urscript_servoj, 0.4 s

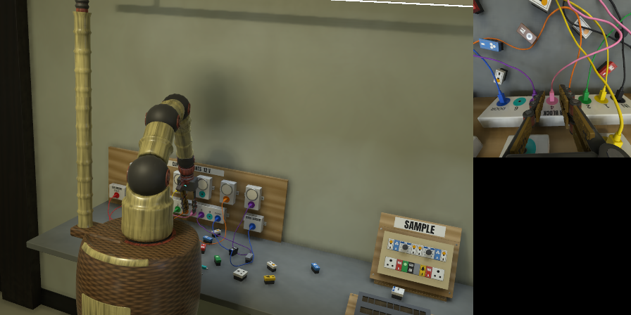R joints -17 51 26 63 -10 26 25, 774 208 109, 24 0 -97, -1 100 0, 33. Torso joints 433. Base. Camera -1086 -675 968, 91 32 -27, 35 -93 8
servoj([-0.2988, 0.8904, 0.4590, 1.0937, -0.1680, 0.4609, 0.4345])
rq_move(192)
set_torso([0.433])
set_base([0.000, 0.000, 0.0000])

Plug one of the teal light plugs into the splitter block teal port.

servoj([-0.3179, 0.6500, 0.5146, 1.2779, -0.2327, 0.4852, 0.6612])
set_base([0.000, 0.000, 0.0002])
